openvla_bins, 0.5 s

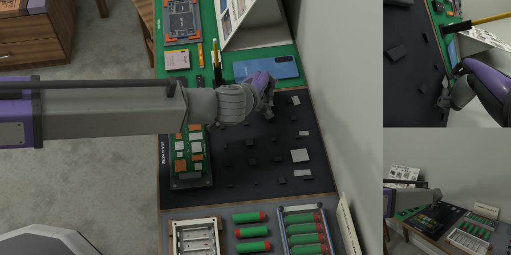R 189 -60 1140, 69 35 64, -10 -82 56, 11, tips 18 27 104, 17 69 106, 6 36 86, -8 31 78, -18 32 70. Base. Camera 908, -10 -58 -81

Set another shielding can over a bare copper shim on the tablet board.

128 128 128 128 128 128 8 128 131 128 129 122 127 128 128 128 128 128 128 128 128 128 128 128 128
